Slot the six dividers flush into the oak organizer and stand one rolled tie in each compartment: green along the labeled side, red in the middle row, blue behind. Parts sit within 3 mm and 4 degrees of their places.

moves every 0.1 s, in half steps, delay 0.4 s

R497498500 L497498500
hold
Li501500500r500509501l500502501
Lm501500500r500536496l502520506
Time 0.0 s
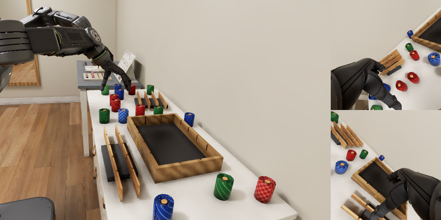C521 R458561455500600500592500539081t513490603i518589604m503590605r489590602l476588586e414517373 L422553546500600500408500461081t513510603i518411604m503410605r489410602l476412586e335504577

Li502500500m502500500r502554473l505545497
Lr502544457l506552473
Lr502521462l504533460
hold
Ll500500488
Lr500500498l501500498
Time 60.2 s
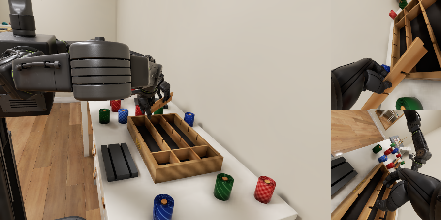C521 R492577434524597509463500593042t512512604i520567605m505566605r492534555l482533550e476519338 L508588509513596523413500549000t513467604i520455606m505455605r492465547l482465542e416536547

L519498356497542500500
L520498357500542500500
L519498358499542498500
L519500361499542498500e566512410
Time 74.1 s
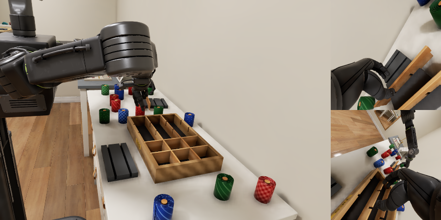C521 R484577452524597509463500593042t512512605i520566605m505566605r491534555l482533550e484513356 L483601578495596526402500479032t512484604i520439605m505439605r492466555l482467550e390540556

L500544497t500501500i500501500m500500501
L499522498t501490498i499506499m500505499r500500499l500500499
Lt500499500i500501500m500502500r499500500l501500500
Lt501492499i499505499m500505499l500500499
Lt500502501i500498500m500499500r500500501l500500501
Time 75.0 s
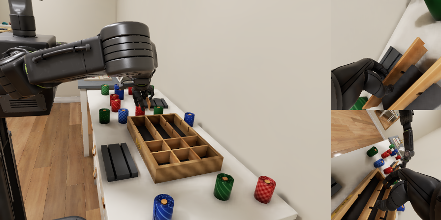C521 R484577452524597509463500593042t512512605i520566605m505566605r491534555l482533550e484513356 L483610578495596526402500479016t513475604i520446605m505446605r491466555l482467550e392543555

Lt500496500i500504500m500505500
Lt500496500i500504500m500504500
Li500504500m500505500
Lt500496500i500504500m500505500
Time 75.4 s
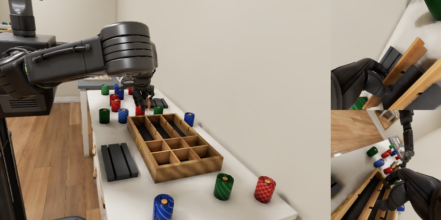C521 R484577452524597509463500593042t512512605i520566605m505566605r491534555l482533550e484513356 L483610578495596526402500479015t513474604i520447605m505447605r492466556l482467551e392543555

Lt500496500i500505500m500505500
Lt500499500i500505500m500503500
Li500502500m500501500
Lt502482493i498507497m499508496r500500499l500500498
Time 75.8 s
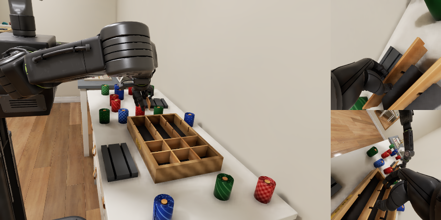C521 R484577452524597509463500593042t512512605i520566605m505566605r491534555l482533550e484513356 L483610578495596526402500479007t513470604i520451605m505451605r492466556l482467551e392543555

Lt505467483i496514493m498515491r500500497
Lt507459472i495520488m498520486l501500498
L497486497t507461473l501499498
L497466497i498521488m497521486r500500498
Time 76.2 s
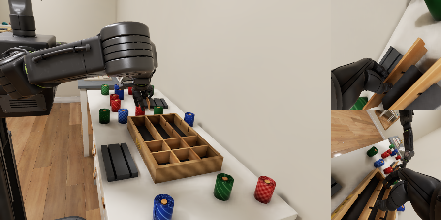C521 R484577452524597509463500593042t512512605i520566605m505566605r491534555l482533550e484513356 L484610578495596526402500479004t513470605i520454606m506454606r492466556l482467551e392543555

L497434497t506462474r500500498l500500498
L499404496r500500498l500500498
L504392476500506500500
L512400441498516501500r500500498l500500498
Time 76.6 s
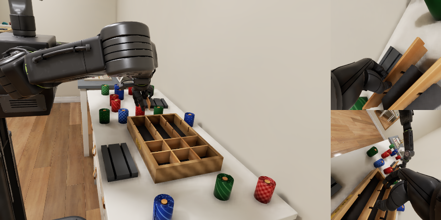C521 R484577452524597509463500593042t512512605i520566605m505566605r491534555l482533550e484513356 L483610578495596526402500479000t513467604i519455605m506455605r492466553l482467548e392543555

L520428407498528501500e504474502
L525458379500540500500e514482499
L530480362500546500500r500499498l500499498e523488497
L531494354500550500500
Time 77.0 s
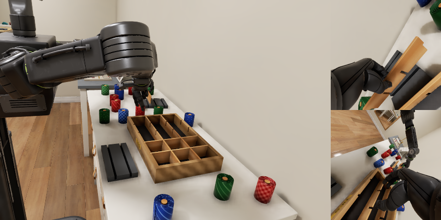C521 R484577452524597509463500593042t512512605i520566605m505566605r491534555l482533550e484513356 L484598577495596526402501480000t513467604i519455605m506455605r492466551l482467546e389539556

L531496351498550501500
L531498351498552501500
L531500351500552500500i496520489r499499499l500499500
L531500351499552498500e561500484
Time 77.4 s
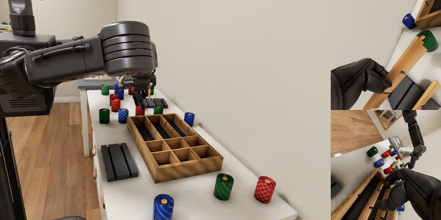C521 R484577452524597509463500593042t512512605i520566605m505566605r491534555l482533550e484512356 L488588558501596526400500501000t513467604i519455605m506455605r492466549l482466544e391536556

L531500351499552498500e569498480
L531500351497552500500e572498475
L529500352498552501500e578500470
L529498352500552500500e581500463
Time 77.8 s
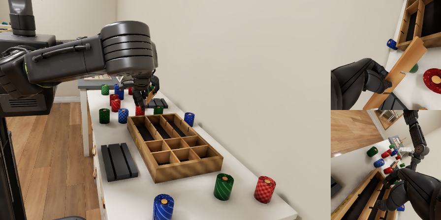C521 R484577452524597509463500593042t512512605i520566605m505566605r491534555l482533550e484512356 L493588538507596526403500526000t513467604i519455605m506455605r492465548l482466543e397536554

L531498354500550500500e584502457
L531498354499550498500e586504451
L531498354497550500500e588504444
L531498354499552498500
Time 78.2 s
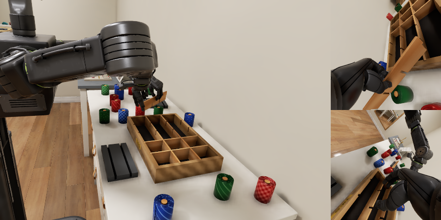C521 R484577452524597509463500593042t512512605i520566605m505566605r491534555l482533550e484512356 L500589511514597522417500555000t513467604i519455605m506455605r491465547l482465543e411536549

L530498357499550498500
L529502361499548498500
L523510383499542498500
L516524415500532500500
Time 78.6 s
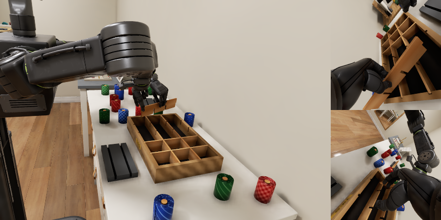C521 R484577452524597509463500593042t512512605i520566605m505566605r491534555l482533550e484512356 L505588488520597517435500576000t513467604i519455605m506455605r491465547l482465543e425536541

L510528448499520498500
L503522475499510498500t505462475r500499500
hold
hold
